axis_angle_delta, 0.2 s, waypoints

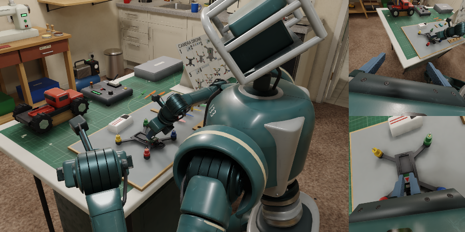R 434 -163 59, 57 -11 -82, -18 -98 1, 15. L 303 282 268, 59 -56 -58, -69 -72 -1, 110. Base. Camera -73 654 674, 39 -78 -48, -89 -45 1

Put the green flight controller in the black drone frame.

right position: 0.0 0.0 -0.7; gripper: 0.0
left position: 0.0 0.0 0.0
base: 0.0 0.0 0.0
